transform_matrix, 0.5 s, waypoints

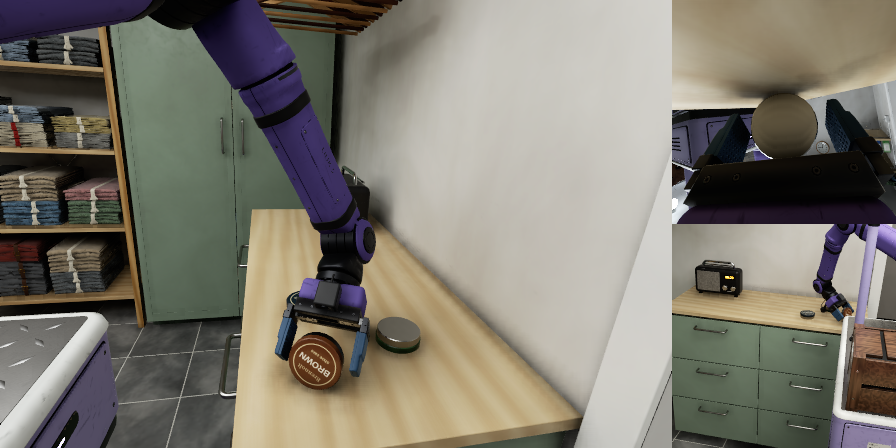R 596 282 38, -35 -69 -64, 89 -45 1, 94. Camera 521 -122 360, 21 93 -30, 98 -20 5
matrix: 0.294 0.891 -0.346 0.596 0.567 -0.454 -0.687 0.282 -0.769 0.005 -0.639 0.038; gripper: 0.094

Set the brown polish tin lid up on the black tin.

matrix: 0.435 0.889 -0.139 0.592 0.842 -0.457 -0.286 0.274 -0.318 0.008 -0.948 0.044
